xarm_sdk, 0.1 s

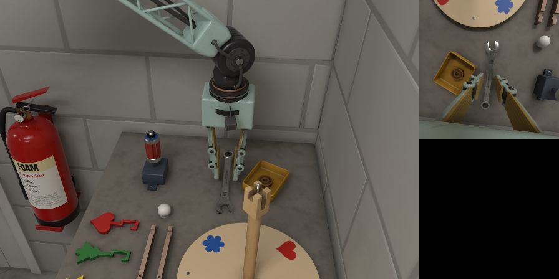R 884 397 45, 0 -1 -100, -100 0 0, 36. Base. Camera 925 -375 756, -9 78 -62, 99 11 0
arm.set_servo_cartesian([884.2, 397.4, 45.1, -179.8, -0.5, -89.8])
arm.set_gripper_position(175)
base.move(0.0, 0.0, 0.0)

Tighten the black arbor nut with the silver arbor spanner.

arm.set_servo_cartesian([880.3, 396.0, 86.1, -178.8, 0.1, -89.8])
arm.set_gripper_position(369)
base.move(0.0, -0.1, 0.0)
